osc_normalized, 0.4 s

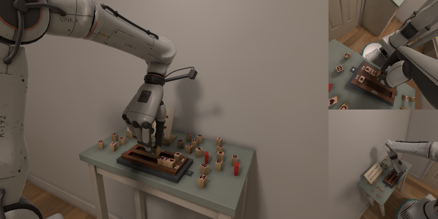R 466 86 906, 17 6 -98, -92 -34 -18, 6, tips 21 48 176, 22 86 178, 9 64 89, -14 61 79, -31 59 73. Base. Camera 115 -397 1238, 60 73 -33, 77 -64 -3

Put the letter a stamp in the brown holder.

[0.010, 0.003, -0.036, 0.010, 0.046, -0.015, 1.00, 0.000, 0.000, 0.000, 0.000, 0.000, 0.000, 0.000, 0.000, 0.000, 0.000, 0.000, 0.000, 0.000, 0.000, 0.000, 0.000, 0.000, 0.000]
